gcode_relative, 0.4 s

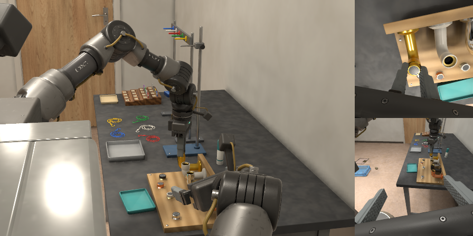R 471 -28 326, -18 92 -34, 95 26 20, 110. L 512 609 113, 0 0 -100, -33 -94 0, 23. Camera 311 -854 758, 12 93 -33, 99 -12 2

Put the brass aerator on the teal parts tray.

T1 G91 G1 X0.0 Y0.1 Z0.0
T2 G91 G1 X-0.4 Y-0.3 Z0.2 A0.0 B0.1 C46.2 S12.6
